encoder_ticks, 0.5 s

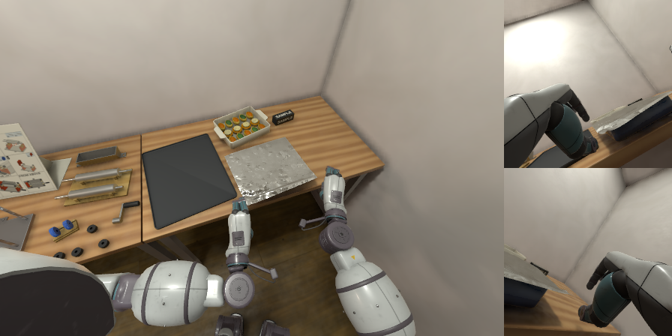R joints -2 26 -20 116 -70 -33 87, 596 -211 879, 81 -7 -58, 58 -5 81, 23, tips 21 28 153, 22 88 155, 9 54 93. L joints 20 39 -79 124 -76 -94 99, 418 89 878, 80 14 -58, -55 -22 -81, 23, tips 21 -28 153, 22 -88 155, 9 -54 93. Torso joints 547. Base. Head 9 53. Camera 128 12 1518, 59 9 -80, 15 -99 0
2027,2341,1817,3363,1255,1671,3037,23,21,28,153,22,88,155,9,54,93,2281,2489,1148,3453,1188,974,3177,23,21,-28,153,22,-88,155,9,-54,93,547,0,0,2048,2149,2655

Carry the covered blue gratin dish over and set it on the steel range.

2137,2380,1783,3429,1688,1419,2733,23,21,28,153,22,88,155,9,54,93,2265,2477,1255,3578,1429,900,3039,23,21,-28,153,22,-89,155,9,-55,93,548,0,0,2048,2149,2655
